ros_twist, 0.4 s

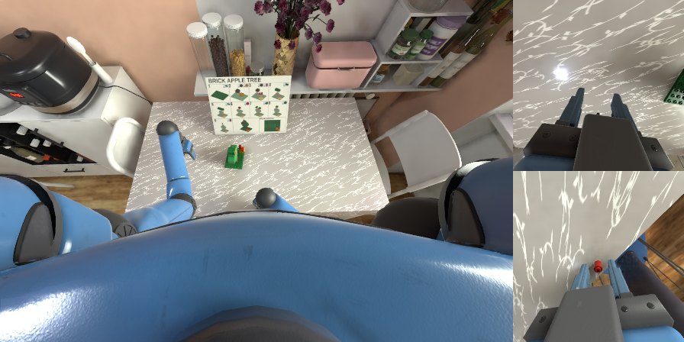R 233 -40 26, 0 0 -100, -64 -77 0, 36. L 508 335 73, 0 0 -100, -13 -99 0, 52. Base. Camera 88 -2 857, 38 -1 -92, -3 -100 0

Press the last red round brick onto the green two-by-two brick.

right_twist: {linear: {x: -0.001, y: 0.000, z: -0.016}, angular: {x: 0.00, y: 0.00, z: 0.00}}
right_gripper: {position: 0.000}
left_twist: {linear: {x: 0.000, y: 0.000, z: 0.000}, angular: {x: 0.00, y: 0.00, z: 0.00}}
left_gripper: {position: 0.052}
cmd_vel: {linear: {x: 0.000, y: 0.000}, angular: {z: 0.000}}
